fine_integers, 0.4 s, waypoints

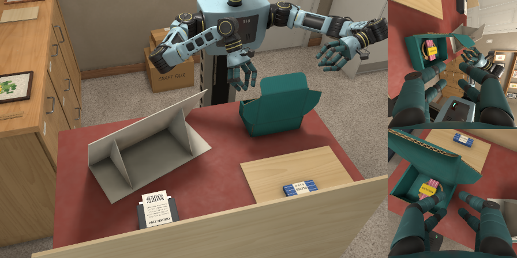R 538 -113 191, 55 19 -81, 41 -91 6, 22, tips 19 -19 130, 19 19 131, -19 19 131, -19 -19 131. L 547 181 252, 5 -89 -45, -7 -45 89, 22, tips 19 19 131, 19 -19 131, -19 -19 131, -19 19 131. Base. Camera 1436 -525 975, -67 16 -72, 24 97 0
53813,-11306,19130,-28547,-6431,-9321,2184,1858,-1905,13045,1857,1899,13080,-1857,1890,13079,-1857,-1876,13065,54738,18093,25167,20339,-457,957,2234,1859,1917,13098,1857,-1937,13100,-1857,-1910,13082,-1857,1902,13128,0,0,0

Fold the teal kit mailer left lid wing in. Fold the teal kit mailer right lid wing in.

56899,-13209,23693,-26670,-10967,-9073,2236,1858,-1909,13042,1857,1930,13081,-1857,1883,13086,-1857,-1860,13071,56152,17081,24716,21652,-6049,2923,2278,1859,1914,13101,1857,-1969,13043,-1857,-1893,13039,-1857,1976,13137,6,-7,2
